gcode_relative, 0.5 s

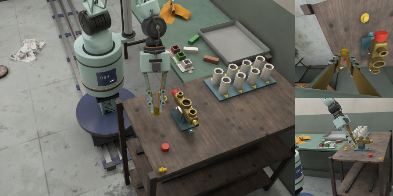R 701 76 115, 49 -16 -86, 30 95 -1, 21. Base. Camera 1404 -266 1035, -62 26 -74, 39 92 0

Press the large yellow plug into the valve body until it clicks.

G91 G1 X21.7 Y82.9 Z63.3 A0.1 B-0.1 C6.7 S0.0
